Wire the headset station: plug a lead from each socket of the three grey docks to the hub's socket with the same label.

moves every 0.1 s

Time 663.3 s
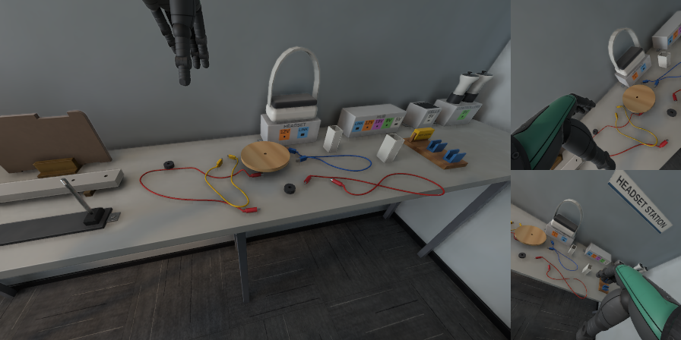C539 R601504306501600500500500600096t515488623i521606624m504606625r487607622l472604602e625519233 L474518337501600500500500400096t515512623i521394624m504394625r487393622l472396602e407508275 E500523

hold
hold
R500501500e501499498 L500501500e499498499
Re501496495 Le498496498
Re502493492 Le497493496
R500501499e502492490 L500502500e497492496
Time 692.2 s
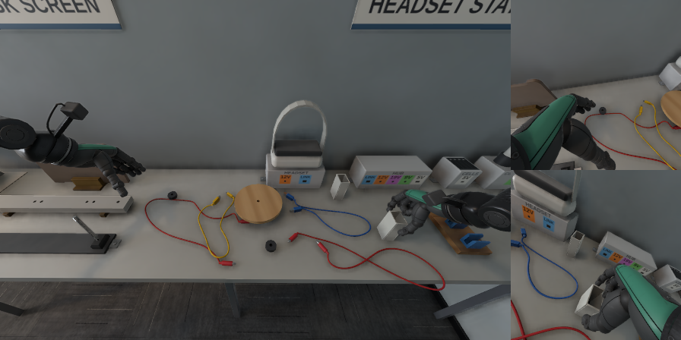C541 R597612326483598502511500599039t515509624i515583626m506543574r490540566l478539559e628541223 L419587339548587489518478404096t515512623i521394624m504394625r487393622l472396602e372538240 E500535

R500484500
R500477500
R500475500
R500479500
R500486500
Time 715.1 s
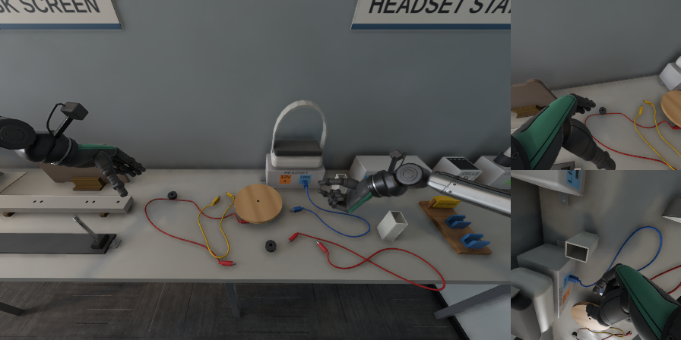C541 R551607350412521542523597499012t515528624i515566625m507544574r490540566l479539559e621549255 L419587339548587489518478404096t515512623i521394624m504394625r487393622l472396602e372538240 E500535

R497500486504484488500
R497500488505484488500
R497500491506485488500
R496499493507485489500
R496499495507484489500e498495506
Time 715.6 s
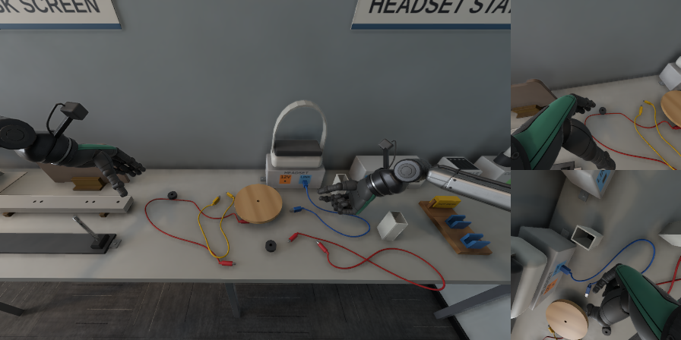C541 R550608344410536523540591513012t515528624i515566625m507544574r490540566l479539559e621548256 L419587339548587489518478404096t515512623i521394624m504394625r487393622l472396602e372538240 E500535

R496499496508484489500
R496499497508484489500
R496501497508485490500
R497500498508485491500
R497500497509485491500
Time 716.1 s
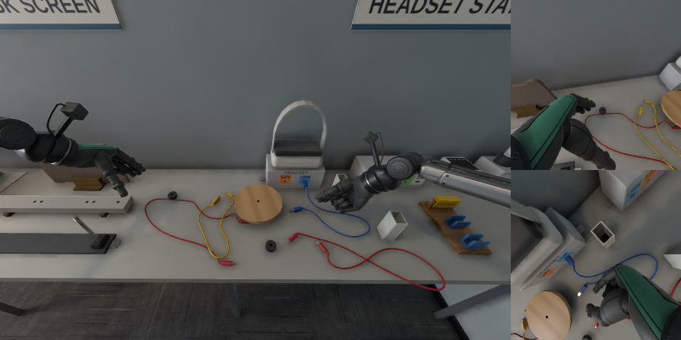C541 R548608341415552503549578539012t515528624i515566625m507544574r490540566l479539559e620547258 L419587339548587489518478404096t515512623i521394624m504394625r487393622l472396602e372538240 E500535

R496499497510485492500
R496499497510485492500
R496499497511484493500
R496500496511484494500
R497500496511485494500
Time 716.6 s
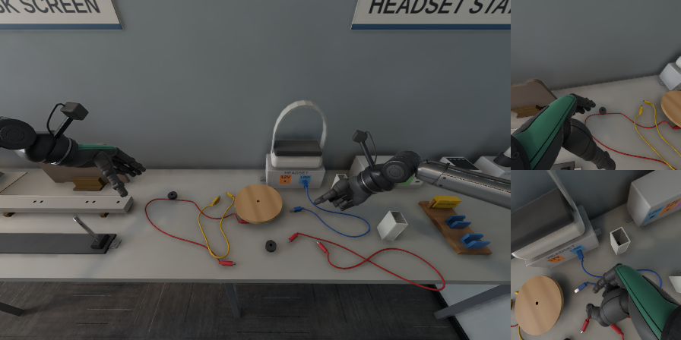C541 R547609339423564491544562565012t515528624i515566625m507544574r490540566l479539559e620546258 L419587339548587489518478404096t515512623i521394624m504394625r487393622l472396602e372538240 E500535

R497500496512485495500
R496500497512485495500
R496500497512485495500
R496500498512485496500
R497501500513484497500
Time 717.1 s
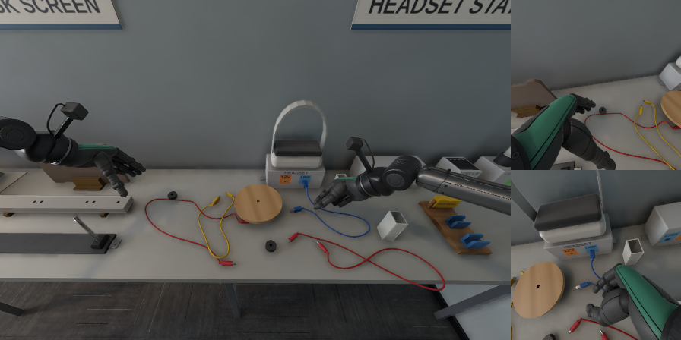C541 R545609338433573486529543586012t515528624i515566625m507544574r490540566l479539559e621547256 L419587339548587489518478404096t515512623i521394624m504394625r487393622l472396602e372538240 E500535

R497501502513484497500
R496500503513485498500
R496500505513485499500
R496501507513485500500
R497501509513485500500e498501504
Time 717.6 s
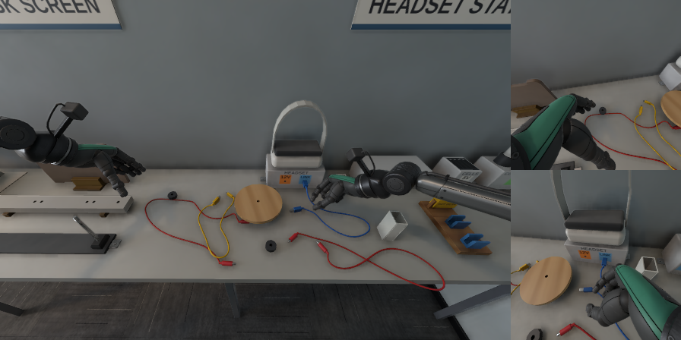C541 R544610340439578485504522597012t515528624i515566625m507544574r490540566l479539559e621548256 L419587339548587489518478404096t515512623i521394624m504394625r487393622l472396602e372538241 E500535

R497501510513485500500
R497500511513485500500
R497505509511486501500
R497512507509489501500
R499518504506493500500
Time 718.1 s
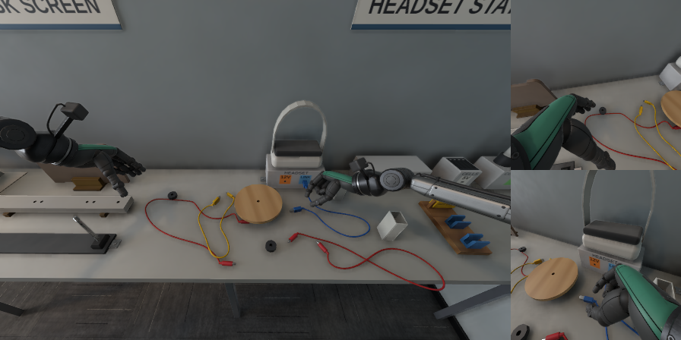C541 R542612345442580486480503598012t515528624i515566625m507544574r490540566l479539559e619551259 L419587339548587489518478404096t515512623i521394624m504394625r487393622l472396602e372538240 E500535

R500519502
R500514501
R500507500
hold
hold
hold
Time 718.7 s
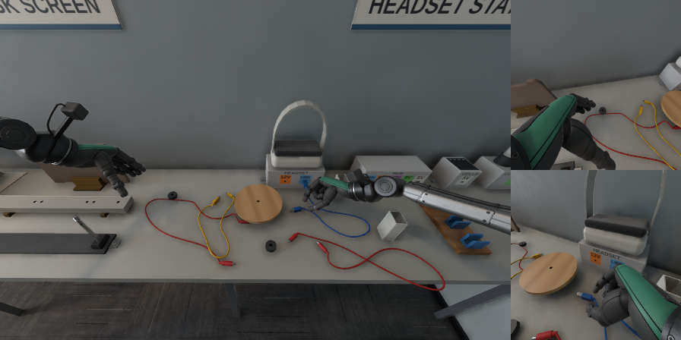C541 R542618345443581486477500597012t515528624i515566625m507544574r490540566l479539559e617554260 L419587339548587489518478404096t515512623i521394624m504394625r487393622l472396602e372538240 E500535

hold
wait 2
R495504502
R490508504500499500500
R487513506
R489515506
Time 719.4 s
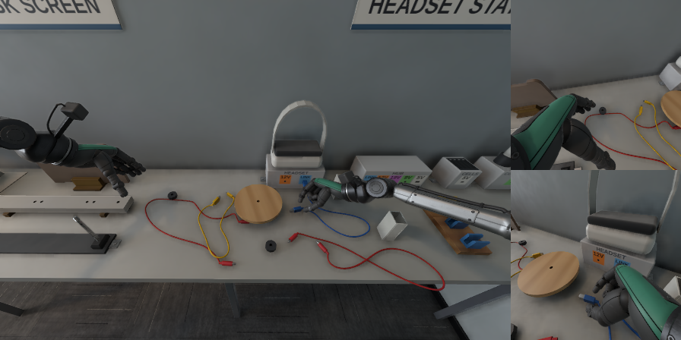C541 R538622347443581486476501597012t515528624i515566625m507544574r490540566l479539559e615556263 L419587339548587489518478404096t515512623i521394624m504394625r487393622l472396602e372538240 E500535

R494516503
R498515500
R500511499m499500501
R500507500
hold
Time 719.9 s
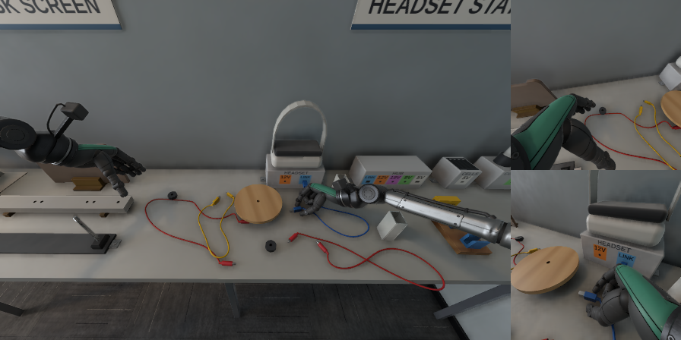C541 R537627348443581486477500597012t515528624i515566625m506543574r490540566l479539559e613559265 L419587339548587489518478404096t515512623i521394624m504394625r487393622l472396602e372538241 E500535

R500502500500499500500
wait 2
R500502500500500500500
hold
R500501500e500497502
R500500500i499501500m501500500
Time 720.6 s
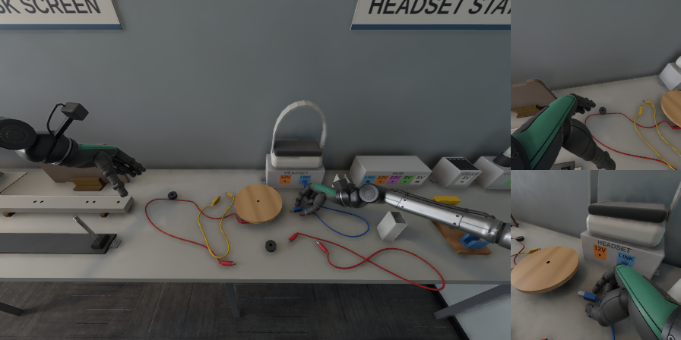C541 R537627348443581486476500597012t516528624i516565625m506543575r490540566l479539559e613559265 L419587339548587489518478404096t515512623i521394624m504394625r487393622l472396602e372538241 E500535

Rt499504500i500496500
hold
R500500500t499504500i500496500
Rt499504500i500495500
Rt499504500
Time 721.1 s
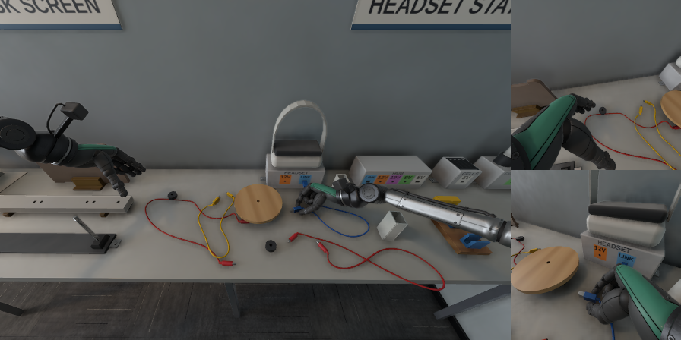C541 R537627348443581486476500597006t516531624i515562625m507543574r490540566l479539559e613558265 L419587339548587489518478404096t515512623i521394624m504394625r487393622l472396602e372538241 E500535

Rt499504500i500496500m499500500
Rt500503499i501497499
Rt500511496i502488496m500500498r500501498l500500499
Rt501519494i503481493m500500497r500500497l501500497
Rt501512496i502488496m500500497r500500497
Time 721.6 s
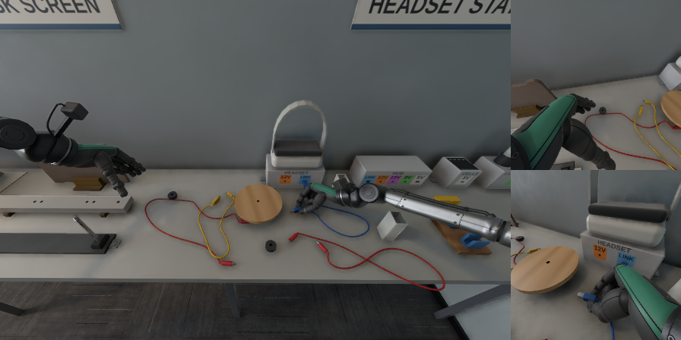C541 R537627348443581486476500597000t516535624i516557625m506543573r490540565l478539559e613558265 L419587339548587489518478404096t515512623i521394624m504394625r487393622l472396602e372538240 E500535

R500498500t500509497i501491497m500500497r500500497l501501497
R500495500m500500497r500500497l501500498
R500489500m500500497r500500497l500500498
R500481500t501509498m500500497r500500497l500500498
R500477500
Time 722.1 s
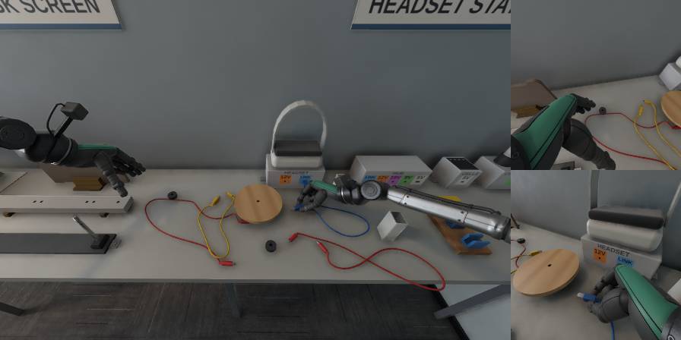C541 R537623348443581486476500597001t515535624i516557625m506544568r490540560l479540554e614557264 L419587339548587489518478404096t515512623i521394624m504394625r487393622l472396602e372538240 E500535

R499479500t501510497m500500497r500501497l500501498
R500486499
Rt501509497m500500497l500501498
R500498500t501508498i502492498m500500497r499501499
Rm500501498l500501499
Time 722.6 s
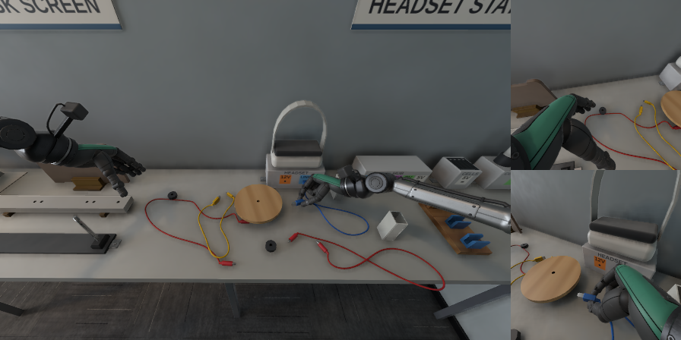C541 R537617348443581486476500597001t515535624i516557625m506544564r490541557l478541552e615554264 L419587339548587489518478404096t515512623i521394624m504394625r487393622l472396602e372538240 E500535

Rr499501499
Ri501492497r500502499
Rt501507498i500493497r500501500
R500499500t501505499i500494498m500500501r500500501l501500501
R503498500498502500500i500495498m500500502r500499502l501499502
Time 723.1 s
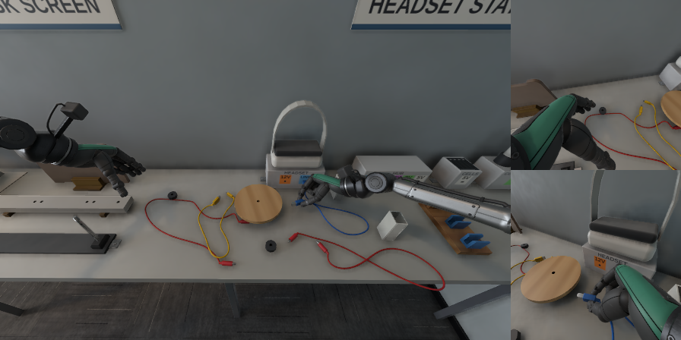C541 R537617348443581486476500597002t515534624i516557625m506545564r490542557l478542551e615554264 L419587339548587489518478404096t515512623i521394624m504394625r487393622l472396602e372538240 E500535

R506496499496504500500t501506498i501494498
R512492497493508501500
R517489496490512501500
R521487497488514501500t501508498i501492498
R522487496487514500500t501509498i501491497m500500499r500501499l500501499
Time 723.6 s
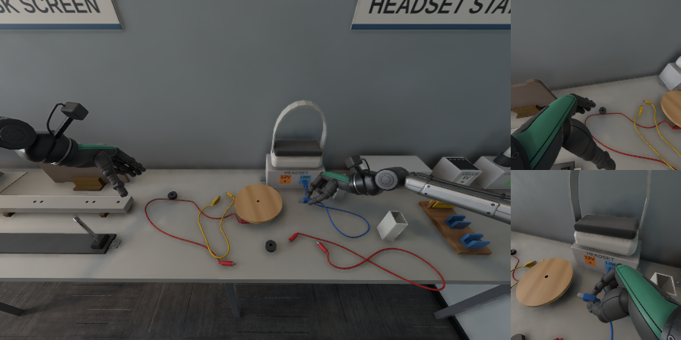C541 R544613346440578484491513599002t515534624i516557625m506545565r490542558l479541553e618550261 L419587339548587489518478404096t515512623i521394624m504394625r487393622l472396602e372538240 E500535

R522486496487515500500m500500498r500501498
R521486496487515501500l500501498
R522486496487515501500t500508498i501493498l500500499
R522486496487515501500t501507498
R522486496487515501500i501494498m500500501r500500501l500499501
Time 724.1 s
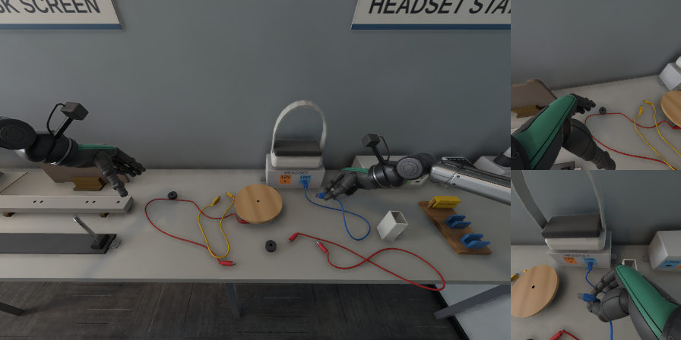C541 R553607345435574484514532594002t515534625i516557626m506545563r490543556l478542551e621545255 L419587339548587489518478404096t515512623i521394624m504394625r487393622l472396602e372538240 E500535

R521486496487514501500t501505498i501494498
R521486496487514501500i501495498m500499502r500499502l501499502
R521488496486515501500m500499502
R518490497487515502500t501507498i501494498
R515494499487515503500t501509498i501491497
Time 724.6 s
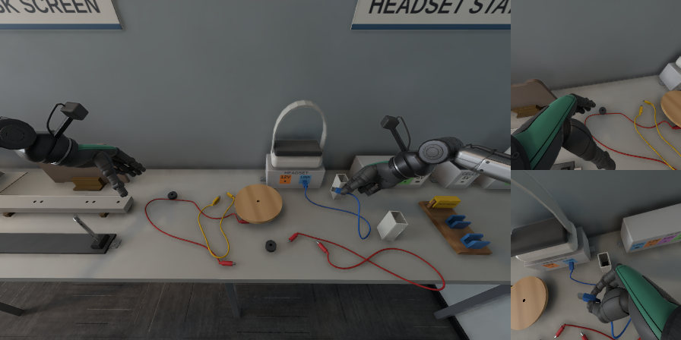C541 R564600343429569486536553577002t515534624i516557625m507544566r490542559l479540553e623542252 L419587339548587489518478404096t515512623i521394624m504394625r487393622l472396602e372538240 E500535

R513497501488515505500t501510498m500501498r500501498l500501499e500495501
R512499502489515506500i502490497
R515500504490514507500t501509497m500501498l500501498
R518502505490515508500t501508497i502491497m500500498
R520502505491515509500t501507498i501492498m500500499
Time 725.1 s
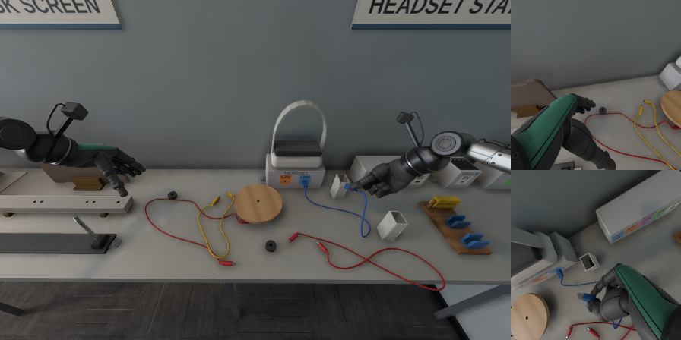C541 R571599344419558494547571552001t515535624i517557626m507545564r490542557l478542551e623541253 L419587339548587489518478404096t515512623i521394624m504394625r487393622l472396602e372538240 E500535

R520502505491515509500t500506498i500493497
R520501505491515509500m500500501l500500501
R519500505491515509500i501494498r500500501
R519501505492515510500t501508498i501493498
R520501505492515510500t502510497i502491497
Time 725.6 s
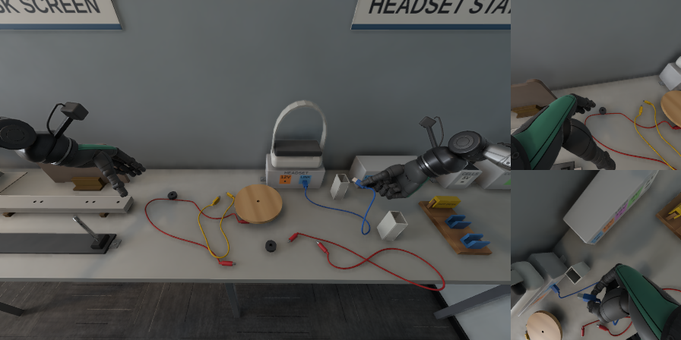C541 R581599347411544509545585528002t515534624i516557625m507545564r490542557l478542552e623542252 L419587339548587489518478404096t515512623i521394624m504394625r487393622l472396602e372538240 E500535

R520501505492515510500r499500499l501500499
R520501505493515511500m500500499
R519502505494515511500i501491497r500501498l500500499
R520502504494515511500
R519501504495515512500
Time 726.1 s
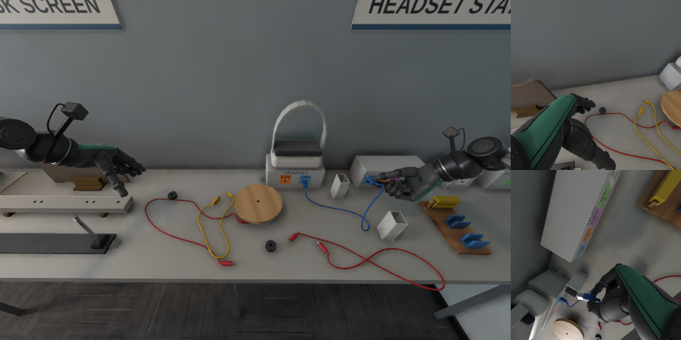C541 R590599350408529528532595507001t515535624i517557625m507545563r490543556l478542551e623544251 L419587339548587489518478404096t515512623i521394624m504394625r487393622l472396602e372538240 E500535

R519501504495515512500
R518502505495515512500
R517506504495515512500
R514516503496515513500
R511527502497515512500
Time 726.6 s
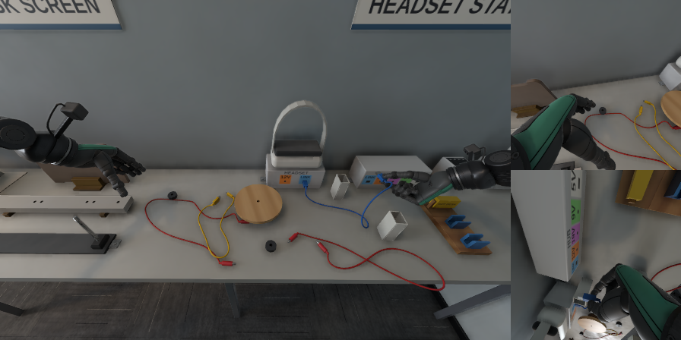C541 R599602353414513550510599493001t515535624i516557625m507545563r490543556l478542551e623546250 L419587339548587489518478404096t515512623i521394624m504394625r487393622l472396602e372538240 E500535

R507534502499512510500
R504534503499509507500
R502531504
R500527505500502501500
R499520504
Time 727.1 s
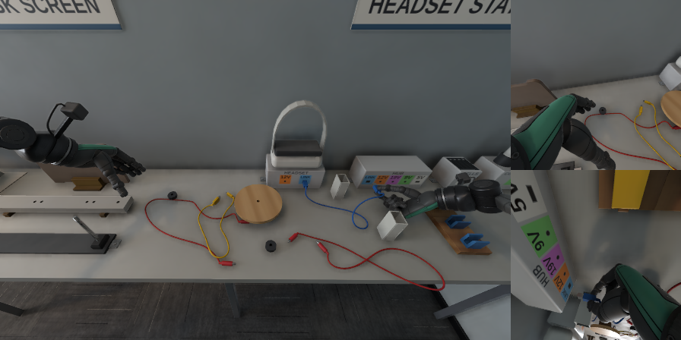C541 R602617356420504560498600491001t515535624i516557625m507545563r490543556l478542551e621553254 L419587339548587489518478404096t515512623i521394624m504394625r487393622l472396602e372538240 E500535

R499512503
R500505501
hold
hold
hold
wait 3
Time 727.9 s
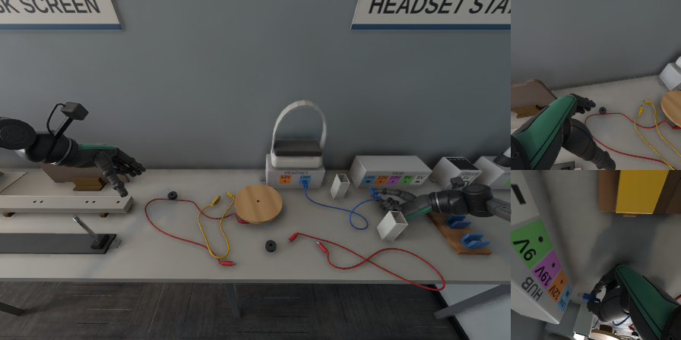C541 R601621356421504561498600491001t515535624i516557625m507545563r490543556l478542551e619555255 L419587339548587489518478404096t515512623i521394624m504394625r487393622l472396602e372538240 E500535

R501499504500499500500
R501499508
R501499511501498501500e491510511
R501500510e491511510
hold
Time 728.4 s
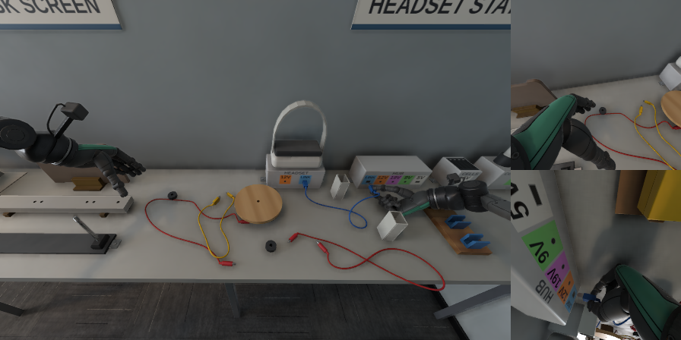C541 R602621360419503559498600492001t515535624i516557625m507545563r490543556l478542551e616558259 L419588339548587489518478404096t515512623i521394624m504394625r487393622l472396602e372538240 E500535

hold
hold
hold
hold
R500500501
hold
